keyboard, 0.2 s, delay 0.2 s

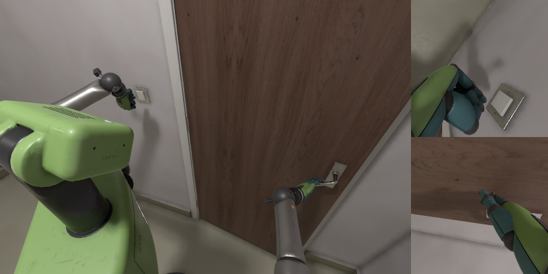R 426 736 437, 73 64 -24, 37 -8 92, 29, tips 56 104 75, 27 145 96, 6 152 104, -17 142 100, -40 123 85. L -376 451 863, 33 37 87, 54 -83 14, 0, tips 21 -44 80, 17 -48 125, 6 -44 74, -10 -40 66, -22 -39 60. Camera 1670, -2 64 77, 100 4 0

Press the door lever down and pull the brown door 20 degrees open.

R> a26 r2 s25 i1 e3 j1 x4
